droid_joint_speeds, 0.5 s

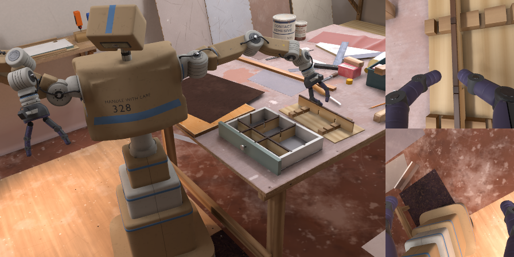R joints 16 123 30 143 -65 32 -84, 305 -353 303, 42 10 -90, -31 -92 -25, 126, tips 0 -74 146, 0 74 147. L joints 72 109 -111 45 -25 38 153, 97 870 93, 42 32 -85, 19 -95 -26, 20, tips 0 18 146, 0 -18 147. Torso joints 422. Base. Camera 1491 -166 981, -83 22 -52, 31 95 -8

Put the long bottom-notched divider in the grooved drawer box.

[0.00, 0.00, 0.00, 0.00, 0.00, 0.00, 0.00, 0.00, 0.000, 0.000, 0.000, 0.000, 0.000, 0.000, 0.36, -0.11, -0.46, -0.12, 0.15, -0.01, 0.08, 0.84, 0.000, 0.000, 0.000, 0.000, 0.000, 0.000, 0.000, 0.000, 0.000, 0.000]
